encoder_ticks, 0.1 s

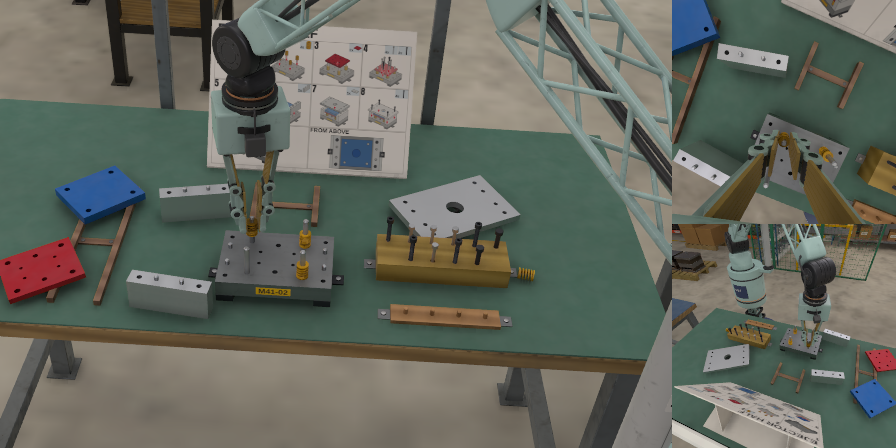R joints -51 50 83 0 47 36, 592 700 102, 0 0 -100, 26 -97 0, 20. Torso joints 163. Base. Camera -619 559 1069, 78 -1 -63, 3 -100 5
1465,2613,2996,2049,2585,2461,20,163,0,0,2048

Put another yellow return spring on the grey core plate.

1465,2623,3002,2048,2567,2461,14,163,0,0,2048
